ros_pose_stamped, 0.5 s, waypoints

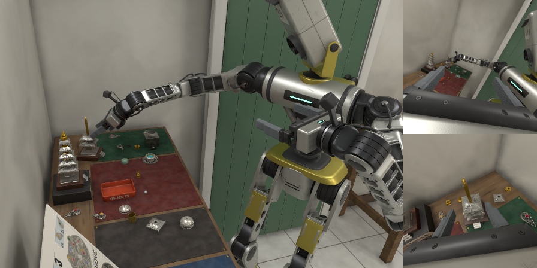R 421 -669 121, 49 -59 -65, -76 -65 1, 68. L 419 88 441, -25 -97 -7, -96 24 12, 110. Base. Camera 1077 398 750, -69 -56 -46, -65 75 6
right_pose: {position: {x: 0.4210, y: -0.6685, z: 0.1205}, orientation: {x: 0.825, y: -0.378, z: 0.378, w: 0.182}}
right_gripper: {position: 0.0680}
left_pose: {position: {x: 0.4194, y: 0.0883, z: 0.4414}, orientation: {x: 0.482, y: -0.550, z: 0.386, w: 0.563}}
left_gripper: {position: 0.1100}
base: {forward: 0.0000, left: 0.0000, turn_left: 0.000}

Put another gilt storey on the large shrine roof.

right_pose: {position: {x: 0.4382, y: -0.6219, z: 0.1261}, orientation: {x: 0.807, y: -0.437, z: 0.348, w: 0.189}}
right_gripper: {position: 0.0340}
left_pose: {position: {x: 0.4197, y: 0.0882, z: 0.4413}, orientation: {x: 0.482, y: -0.550, z: 0.386, w: 0.563}}
